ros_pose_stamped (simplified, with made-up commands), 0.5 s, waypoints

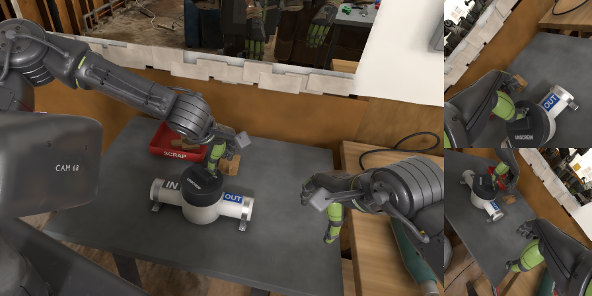R 401 -221 174, -1 0 -100, 78 63 -1, 72, tips 15 3 125, 21 90 125, 4 91 126, -12 91 122, -28 92 108. L 481 22 133, 0 -1 -100, -100 4 0, 49, tips 13 -18 124, 21 -82 125, 4 -82 125, -13 -82 122, -28 -84 109. Base. Camera 1 -198 636, 69 32 -65, 45 -89 5
right_pose: {position: {x: 0.4015, y: -0.2211, z: 0.1738}, orientation: {x: -0.430, y: -0.903, z: 0.002, w: 0.005}}
right_gripper: {position: 0.0720}
right_thumb: {thumb_x: 0.0147, thumb_y: 0.0034, thumb_z: 0.1245}
right_index: {index_x: 0.0212, index_y: 0.0901, index_z: 0.1251}
right_middle: {middle_x: 0.0037, middle_y: 0.0907, middle_z: 0.1258}
right_ring: {ring_x: -0.0124, ring_y: 0.0907, ring_z: 0.1218}
right_little: {little_x: -0.0277, little_y: 0.0919, little_z: 0.1083}
left_pose: {position: {x: 0.4806, y: 0.0224, z: 0.1326}, orientation: {x: 0.692, y: -0.722, z: 0.003, w: 0.002}}
left_gripper: {position: 0.0492}
left_thumb: {thumb_x: 0.0125, thumb_y: -0.0176, thumb_z: 0.1240}
left_index: {index_x: 0.0213, index_y: -0.0816, index_z: 0.1249}
left_middle: {middle_x: 0.0044, middle_y: -0.0820, middle_z: 0.1251}
left_ring: {ring_x: -0.0130, ring_y: -0.0820, ring_z: 0.1215}
left_little: {little_x: -0.0275, little_y: -0.0843, little_z: 0.1092}
base: {forward: 0.0000, left: 0.0000, turn_left: 0.000}

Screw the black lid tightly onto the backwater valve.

right_pose: {position: {x: 0.4009, y: -0.2203, z: 0.1744}, orientation: {x: -0.430, y: -0.903, z: 0.002, w: 0.005}}
right_gripper: {position: 0.0722}
right_thumb: {thumb_x: 0.0147, thumb_y: 0.0027, thumb_z: 0.1241}
right_index: {index_x: 0.0212, index_y: 0.0903, index_z: 0.1251}
right_middle: {middle_x: 0.0038, middle_y: 0.0913, middle_z: 0.1250}
right_ring: {ring_x: -0.0123, ring_y: 0.0909, ring_z: 0.1218}
right_little: {little_x: -0.0276, little_y: 0.0919, little_z: 0.1083}
left_pose: {position: {x: 0.4441, y: 0.0574, z: 0.1311}, orientation: {x: 0.767, y: -0.641, z: 0.002, w: 0.003}}
left_gripper: {position: 0.0563}
left_thumb: {thumb_x: 0.0170, thumb_y: -0.0101, thumb_z: 0.1240}
left_index: {index_x: 0.0213, index_y: -0.0818, index_z: 0.1249}
left_middle: {middle_x: 0.0045, middle_y: -0.0812, middle_z: 0.1250}
left_ring: {ring_x: -0.0129, ring_y: -0.0822, ring_z: 0.1215}
left_little: {little_x: -0.0273, little_y: -0.0846, little_z: 0.1092}
base: {forward: -0.0001, left: -0.0002, turn_left: 0.000}
